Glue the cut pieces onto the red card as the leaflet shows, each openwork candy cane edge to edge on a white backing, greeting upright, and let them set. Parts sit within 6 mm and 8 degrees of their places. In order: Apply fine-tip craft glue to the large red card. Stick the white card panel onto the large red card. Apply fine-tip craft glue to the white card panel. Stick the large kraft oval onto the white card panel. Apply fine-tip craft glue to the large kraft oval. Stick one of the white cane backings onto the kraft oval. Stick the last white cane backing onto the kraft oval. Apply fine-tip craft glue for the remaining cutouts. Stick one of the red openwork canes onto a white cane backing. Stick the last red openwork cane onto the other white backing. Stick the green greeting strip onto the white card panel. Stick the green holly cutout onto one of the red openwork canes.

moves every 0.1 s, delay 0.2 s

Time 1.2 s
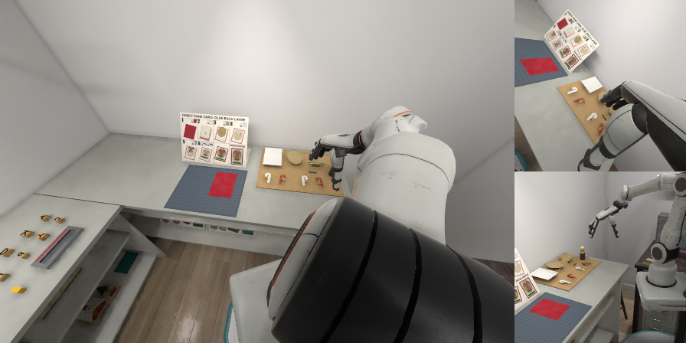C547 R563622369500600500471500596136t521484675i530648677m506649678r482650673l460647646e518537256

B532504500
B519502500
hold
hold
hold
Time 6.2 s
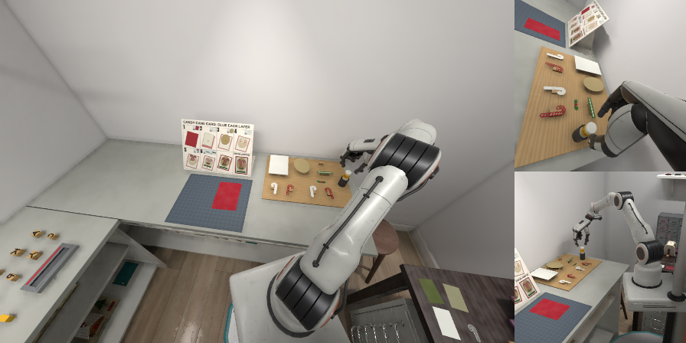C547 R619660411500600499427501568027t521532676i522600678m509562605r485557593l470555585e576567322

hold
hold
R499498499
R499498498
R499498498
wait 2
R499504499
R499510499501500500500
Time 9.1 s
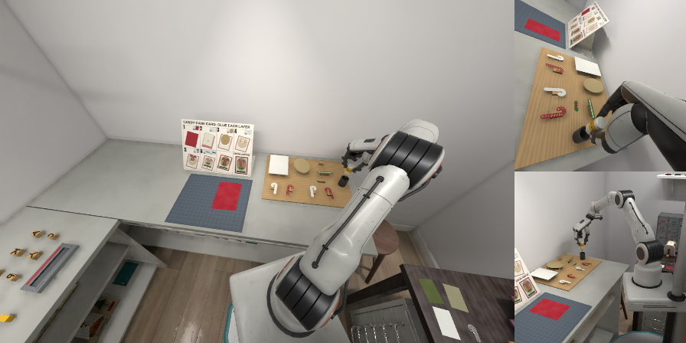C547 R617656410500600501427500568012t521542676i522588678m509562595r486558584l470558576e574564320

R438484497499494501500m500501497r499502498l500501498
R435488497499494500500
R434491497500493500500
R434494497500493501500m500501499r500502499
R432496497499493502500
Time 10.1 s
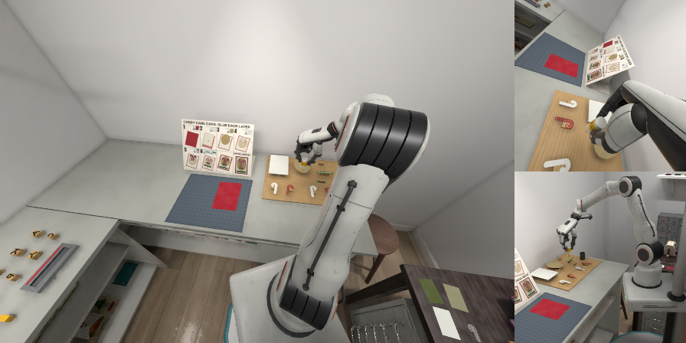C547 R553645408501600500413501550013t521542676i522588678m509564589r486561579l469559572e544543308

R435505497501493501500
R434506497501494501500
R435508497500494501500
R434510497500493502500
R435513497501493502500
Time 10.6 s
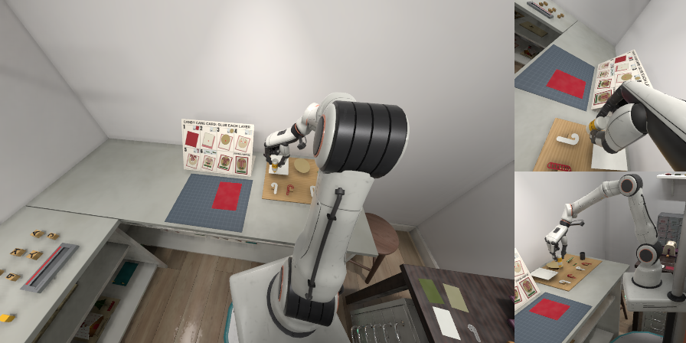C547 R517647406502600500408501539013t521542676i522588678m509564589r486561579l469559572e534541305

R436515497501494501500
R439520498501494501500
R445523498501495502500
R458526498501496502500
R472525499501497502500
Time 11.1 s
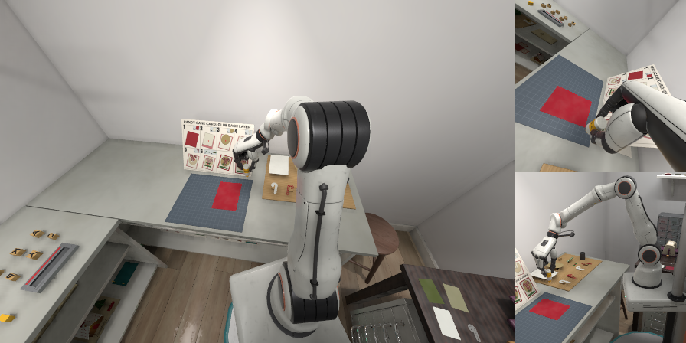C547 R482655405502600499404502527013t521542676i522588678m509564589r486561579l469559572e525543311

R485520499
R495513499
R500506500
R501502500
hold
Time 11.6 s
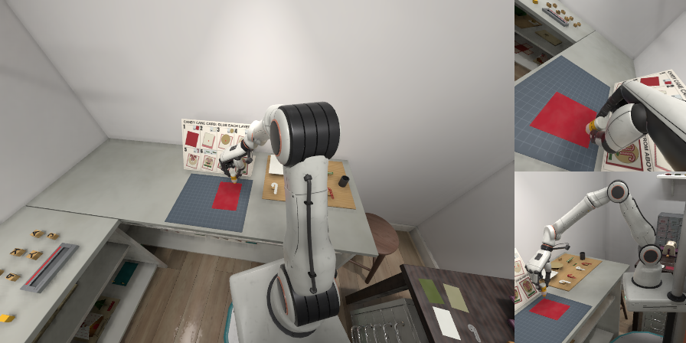C547 R468667404501600499403501522013t521542676i522588678m509564589r486561579l469559572e519547317

R501499500501500500500
R501499500
hold
hold
hold
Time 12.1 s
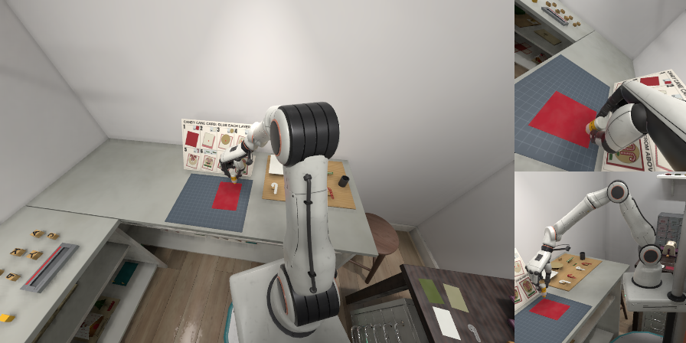C547 R468668404500600501403500523013t521542676i522588678m509564589r486561579l469559572e519547317

hold
R502499500
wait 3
R499506499
R499512499
R500512499
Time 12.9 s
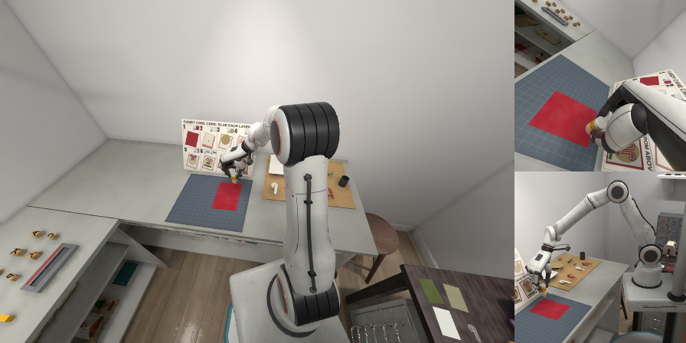C547 R468668405500600501403500523013t521542676i522588678m509564589r486561579l469559572e519547318

R500507499
R499500499
R496494499
R486491501
R475494502
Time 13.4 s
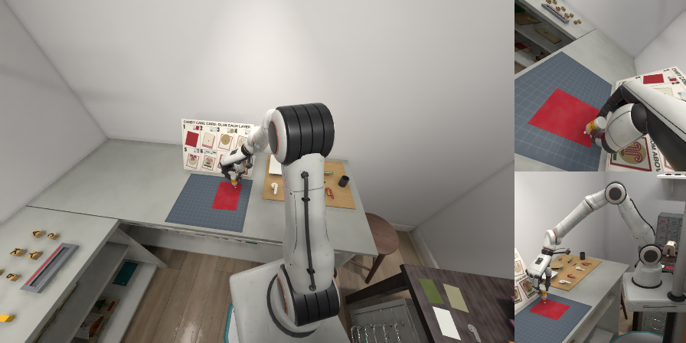C547 R467673405500600500403500523013t521542676i522588678m509564589r486561579l469559572e519548320

R470499503
R471502502
R481505501
R493506500
R499501498
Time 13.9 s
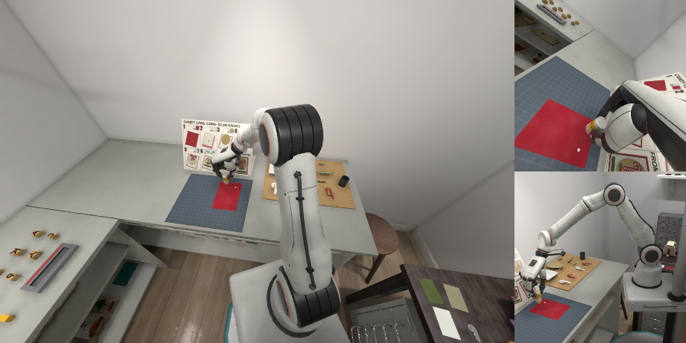C547 R457671406501600500403501523013t521542676i522588678m509564589r486561579l469559572e514550321

R500493492
R498491471
R495494450
R494498440
R495501442
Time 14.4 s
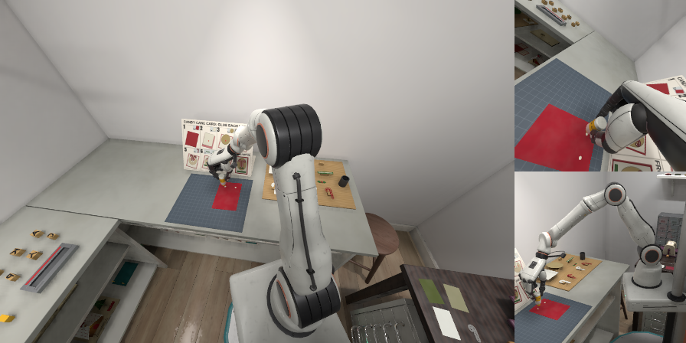C547 R453671403500600501403500523013t521542676i522588678m509564589r486561579l469559572e514548318

R497506462
R500507485
R502501498t500509498i502490497
R505494499
R515491498
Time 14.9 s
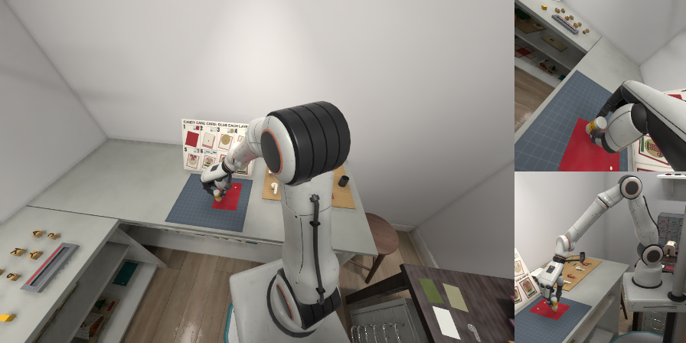C547 R450672379500600502403500523013t521542676i522588678m509564589r486561579l469559572e515541304

R526494497
R532498497
R531503496
R520506497
R509507498
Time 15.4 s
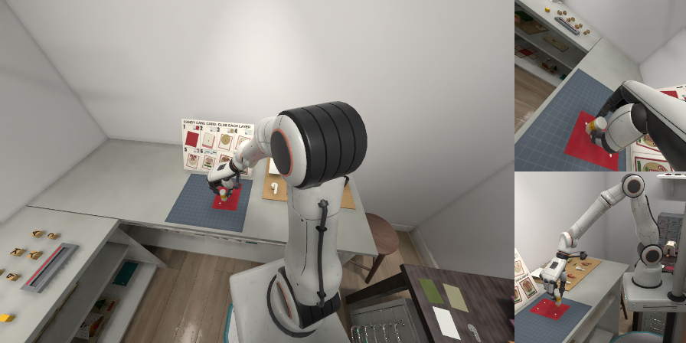C547 R459670377500600501403499523013t521542676i522588678m509564589r486561579l469559572e519539300

R503500499
R501492500
R501491500
hold
hold
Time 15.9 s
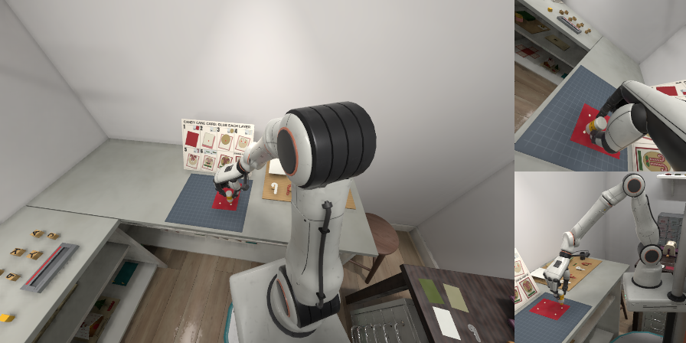C547 R465671377500600501403500523013t521542676i522588678m509564589r486561579l469559572e521539300

hold
R502494500
R505487500
R514478502500501500500t502510498
R525472505500503500500
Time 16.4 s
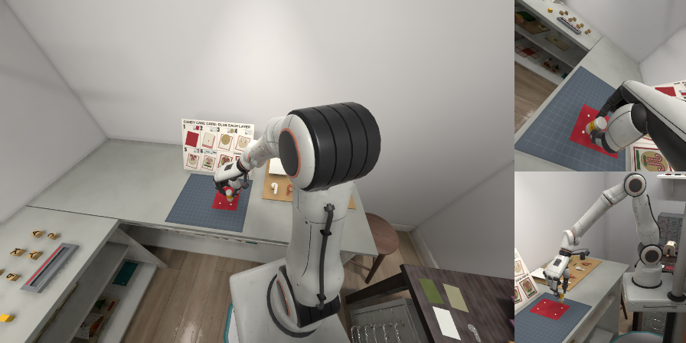C547 R465670377500600501403500523013t521542676i522588678m509564589r486561579l469559572e521539299

R540471509500504500500
R552473511500505500500
R559477512499505500500
R561482512499506499500
R562486513499506498500
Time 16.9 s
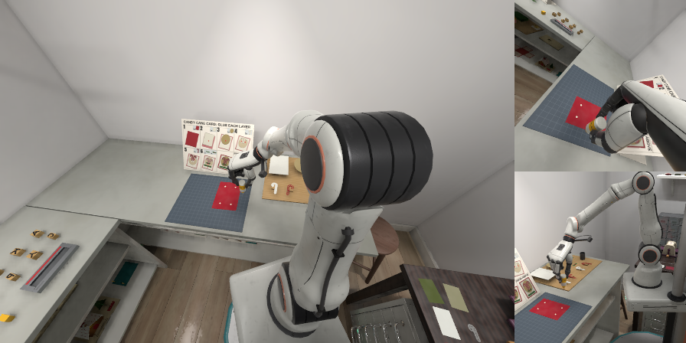C547 R485655381499600502404498529013t522542676i522588678m509564589r486561579l469559572e527536289

R562488513499506498500
R563491513499506499500
R565492513499506499500
R564493513499506498500
R564494514499506498500
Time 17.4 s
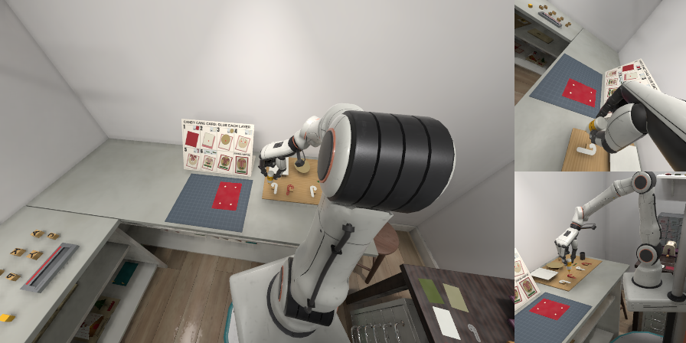C547 R518648388498600502408498540013t522542676i522588678m509564589r486561579l469559572e531536289

R564496514499506498500
R565498513499506499500
R564499512499506499500
R565499513500507498500
R564501513500506498500
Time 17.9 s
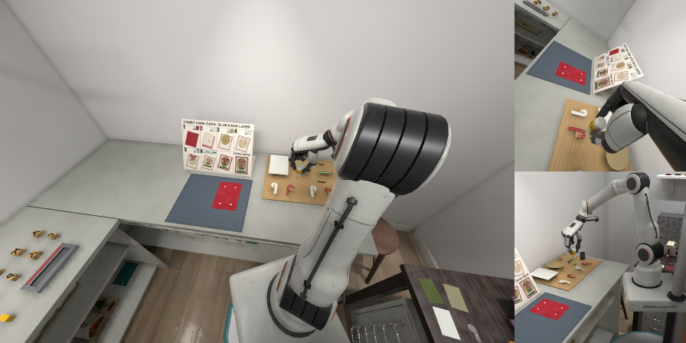C547 R548645395499600501413499549013t522542676i522588678m509564589r486561579l469559572e540539298

R563502513500506499500
R564504513500507499500
R563505513500506499500
R562508513500506498500
R562511512500506498500
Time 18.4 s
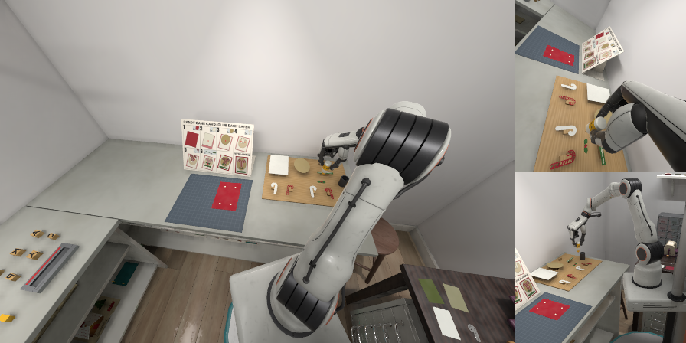C547 R586646403499600500420499560013t522542676i522588678m509564589r486561579l469559572e555547309

R556515511501506499500
R548518509501505499500
R532522507501503498500
R518526504501502498500
R508530501
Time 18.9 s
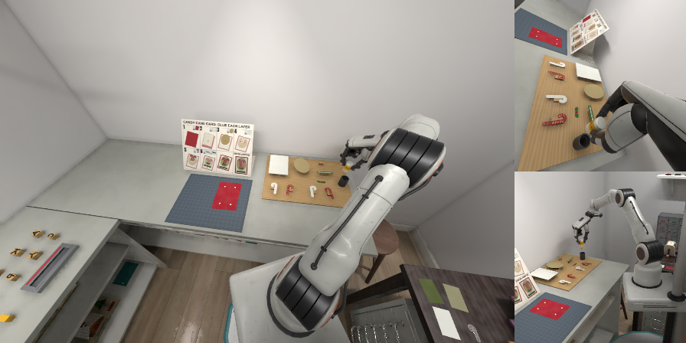C547 R616654409499600500426499567013t522542676i522588678m509564589r486561579l469559572e573562320

R502532500
R499524499
R499515499t501508498i500493498
R499505499t500503499i500498499
R499501499t500499500i500501500
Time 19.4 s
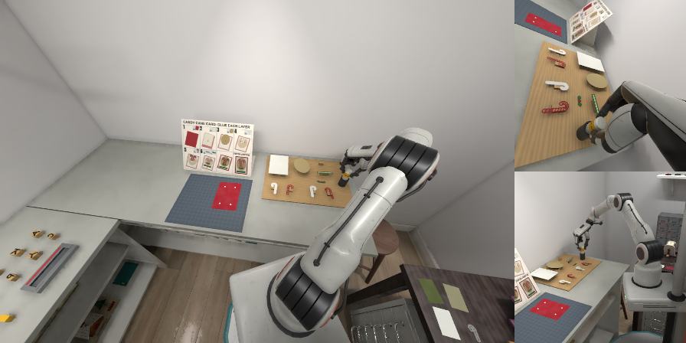C547 R619669410500600500427500568013t522542676i522588678m509564589r486561579l469559572e578569323

Rt500498500
Rt500498500i500501500
Rt500498500i500502500
Rt500495500i500507500m500499502r500499502l500499502
Rt500496500m500500503
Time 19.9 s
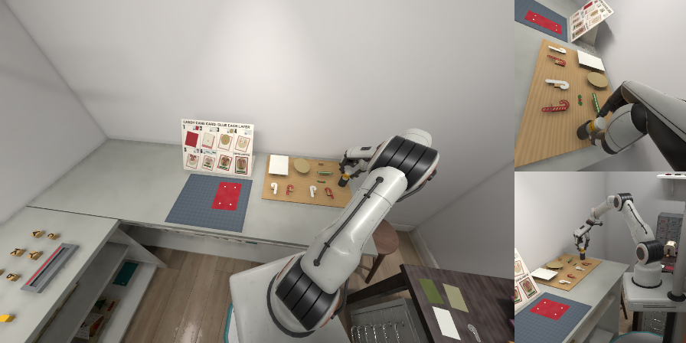C547 R619670410500600501427500568017t521539676i522590678m509564589r486561579l469559572e578569323

Rt500498500i499505500m500498509r500497508l501497507
R499499499m500500508r500498506l501498505
R498499499m500501507r500496506l502497505
Rm499502505r500498505l501498504
Rm499500503
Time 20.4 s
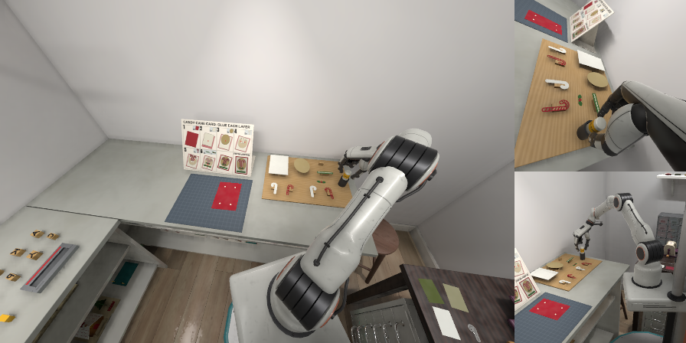C547 R619670410500600501427500568023t521535676i521597678m509562597r486558586l469556578e578569323

Rm500500503r500500503l500500502
Rr500501502l500501502
R499496499t500497500i500503500m500500502r500501502
R499490499m500499502r500501502l501501502
R499483499t500494500i500505500
R498477499t500490500i500509500m500499502
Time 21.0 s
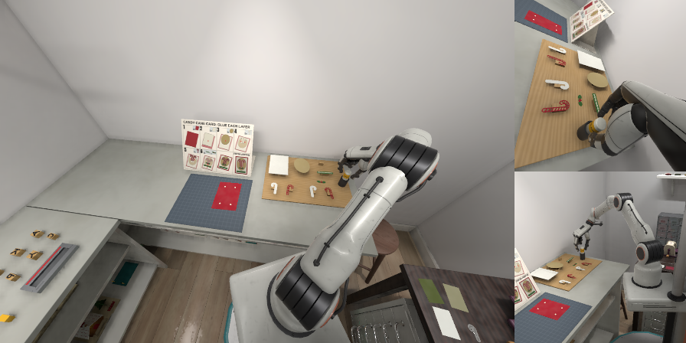C547 R619669410500600501427500568024t521535676i521598678m509564603r486557593l469555583e578569323

R491477502500499500500t500486500i500513500
R480480507499496501500t500484500i500516500
R465487513498493501500t501485500i500515500
R453491519498490501500
R444495522498489502500t500495500
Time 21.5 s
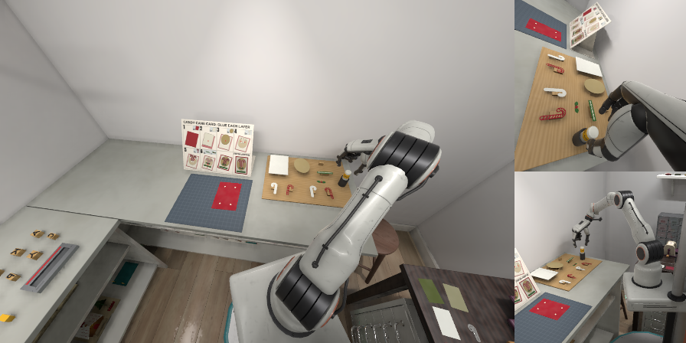C547 R615659412500600500425499566048t521519677i522614678m509562605r486557594l470555585e575565322

R441499523498488502500
R440502523498488502500
R439504524498488501500
R439506524498488502500
R440508523498488502500
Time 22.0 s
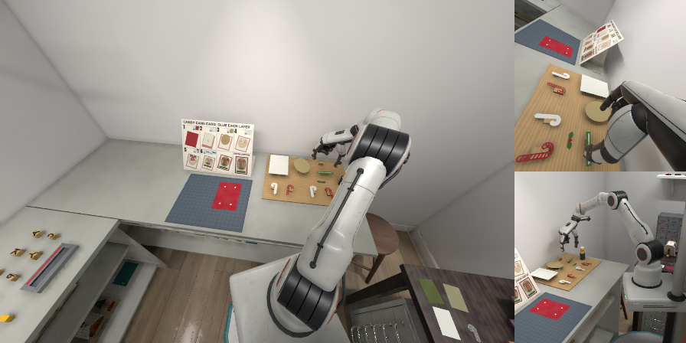C547 R589657422498600497414500551062t521509677i522623678m509562605r486557594l470555585e565566330

R441512522498488502500
R440514523498488501500
R443518522499489501500
R447522520499490501500
R457525516499491501500
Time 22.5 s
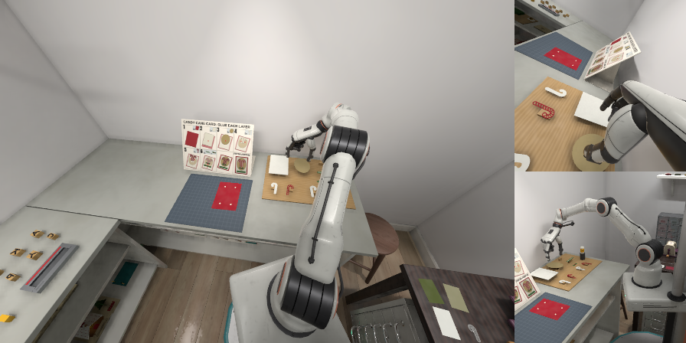C547 R553663436498600490404501528063t521509677i522623678m509562605r486557594l470555585e554575344

R469527511500494501500
R482523506501497501500
R492516502501499501500
R498509501
R501503500501500501500
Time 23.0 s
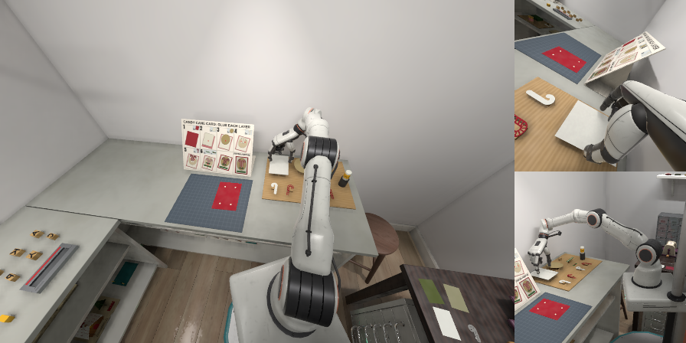C547 R533677443499599487401501514062t521509677i522623678m509562605r486557594l470555585e546590354

hold
hold
hold
hold
hold
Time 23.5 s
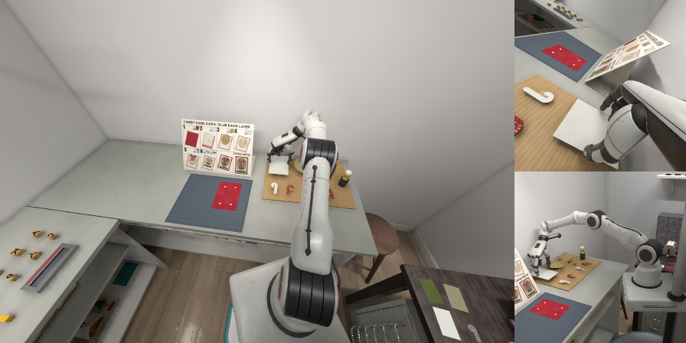C547 R532679444498599488401500513062t521509677i522623678m509562605r486557594l470555585e546591354

hold
R500498499
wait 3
R499502498
R498504498
R498505498
R499504499
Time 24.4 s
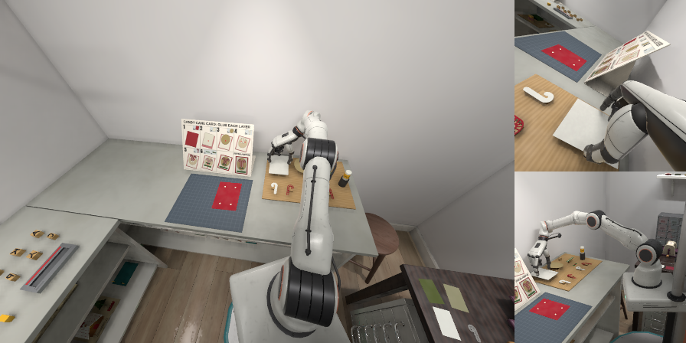C547 R532680444498599488401500514062t521509677i522623678m509562605r486557594l470555585e546591354

R500502499
R500500499
hold
hold
Rt500506500i500496500
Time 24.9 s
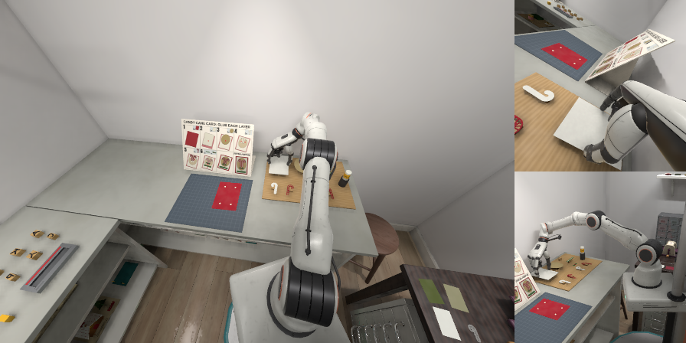C547 R532682444498599488401500513062t521509677i522623678m509562605r486557594l470555585e546592355

hold
R499500499t500506500i500496500
Rt500504500i500496500
Rm500500499r500500499l500500499
Rt500507500i500493500m500499495r500500496l500500497
Rt500508500l501500496
Rm500500495r500500496l501501496
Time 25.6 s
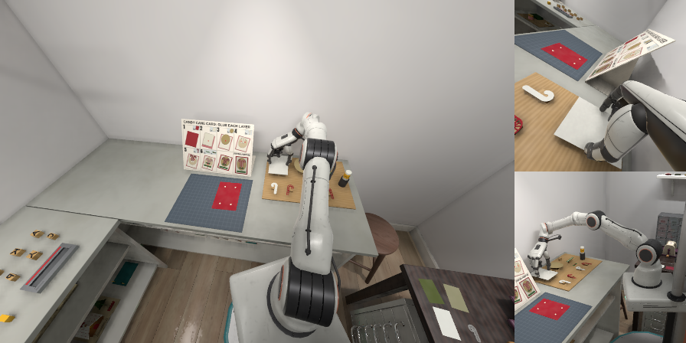C547 R532682444498599488401500514056t521514677i521620678m509562605r486557593l470555584e546592355

Rm500500495r500500496l501501496
Rr500500496l501501496
Rm500500496r500501496l500501497
R500496499m500500496r500501496l500501497
R500490499
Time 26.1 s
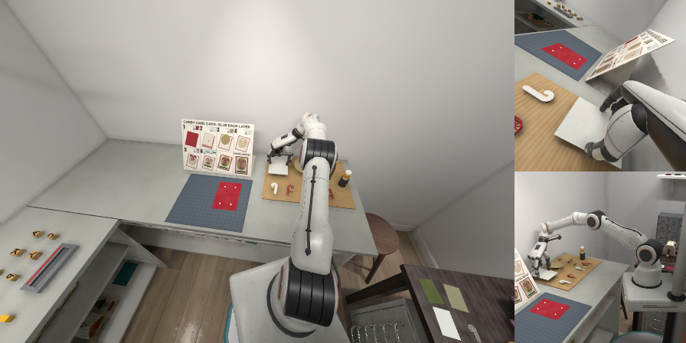C547 R532682444498599488401500513055t521514677i521619678m509562596r486557586l471557577e546592355

R497485495m500500496r499501496l500501497
R491482488
R483482477m500501497r499501497l500501498
R476484465
R470487455m500502499r500502499l500501499
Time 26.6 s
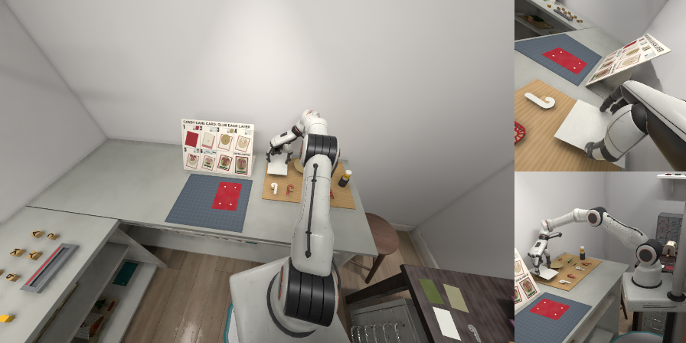C547 R530677442498599488401500514055t521515677i521619678m509562591r486558581l470558574e545586352

R467490450
R465492447499499500500
R465493446
R464495447
R461496447
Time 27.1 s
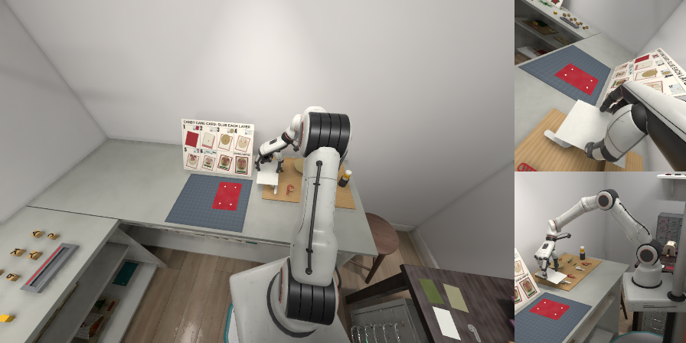C547 R512671416499599489401500513056t521515677i521619678m509564589r486560580l469559572e537560335

R458498451
R454500457499499500500
R451502467
R449504481499499501500
R449509496
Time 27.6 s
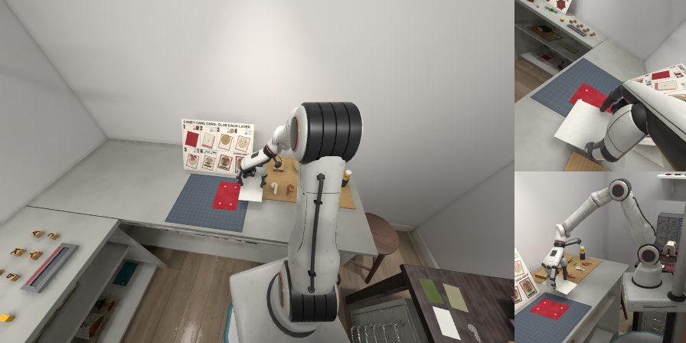C547 R489670390500599489401501512056t521515677i521619678m509564589r486560580l469559572e528546317

R449515509
R455519513
R465523510
R479521504
R490516501
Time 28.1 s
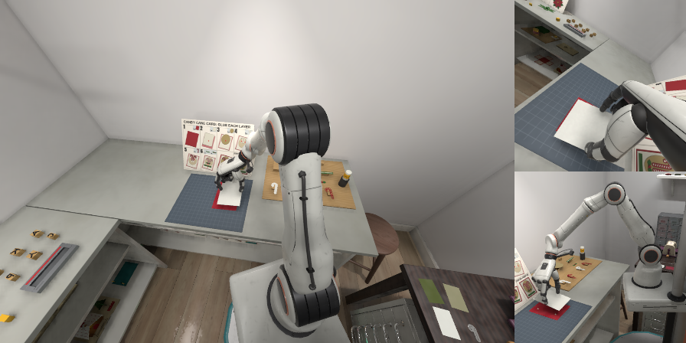C547 R465677390500599487401502511056t521515677i521619678m509564589r486560580l469559572e518549321

R497510500
R500504501501500501500
hold
R501499500
hold
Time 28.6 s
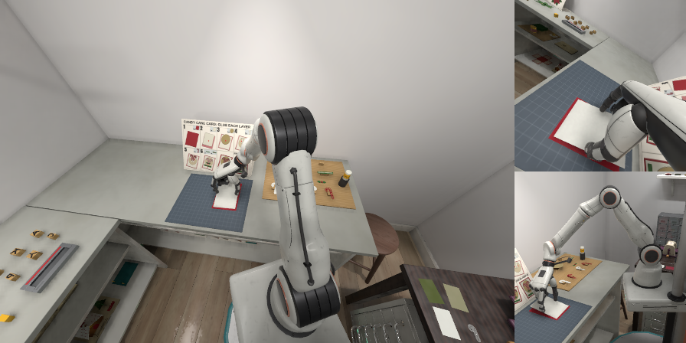C547 R459685391499599487401501511056t521515677i521619678m509564589r486560580l469559572e514553326

hold
hold
R501499500
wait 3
R501504498
R501509497
